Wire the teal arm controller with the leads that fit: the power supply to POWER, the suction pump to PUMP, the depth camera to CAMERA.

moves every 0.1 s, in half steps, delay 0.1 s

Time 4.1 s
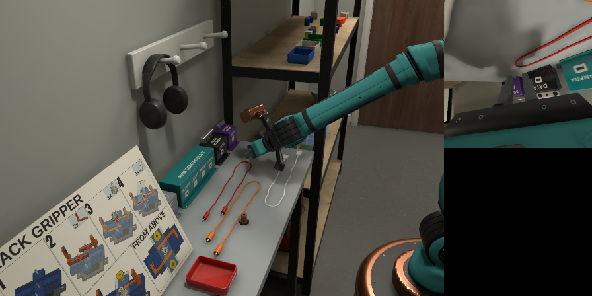C526 R519661553453564560421500438020

R498526504
R502518501
R502510501
hold
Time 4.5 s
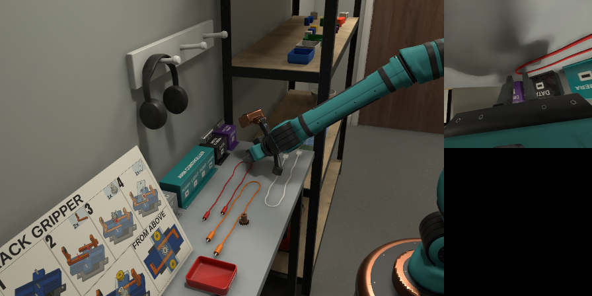C526 R518665554453564560421500438020

hold
R503500499500500500480
R503498499
hold
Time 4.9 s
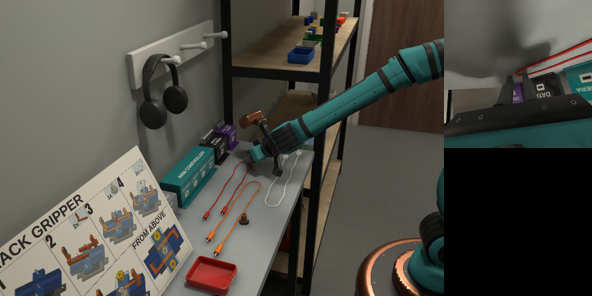C526 R518666554453564560421500438010

hold
hold
hold
R513494523
R525492547
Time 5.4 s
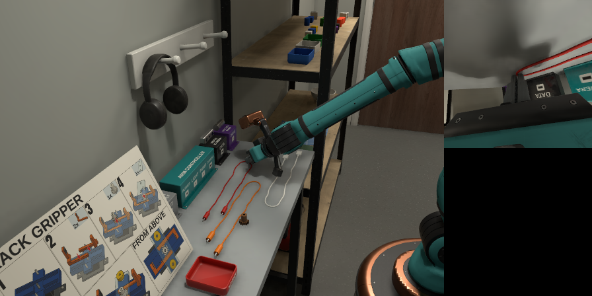C526 R518666554453564560421500438002

R539492572
R545494587
R548494593
R549496596
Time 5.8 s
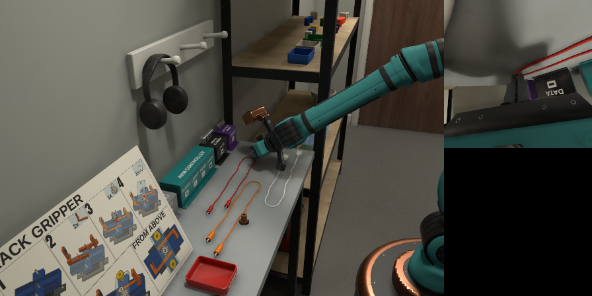C526 R522666563453565560421500438002

R552496595
R552496595
R549496591
R545496587
